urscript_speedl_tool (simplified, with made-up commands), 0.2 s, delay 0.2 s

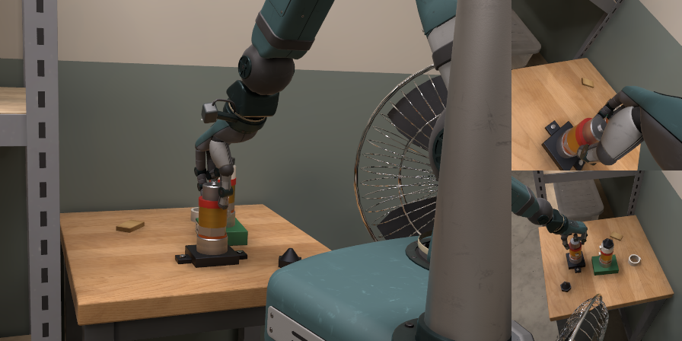R -58 228 967, 0 100 0, -54 0 84, 29, tips 15 15 124, 14 74 126, 6 45 63. Camera 334, 1 19 98, 100 -5 0

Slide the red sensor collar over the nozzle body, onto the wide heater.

speedl(in_tool([-0.015, 0.034, -0.101, 0.00, -0.01, 0.05]), a=5)
rq_move(140)
set_thumb([0.000, 0.012, 0.000])
set_index([0.003, -0.003, 0.001])
set_middle([0.000, 0.000, 0.015])
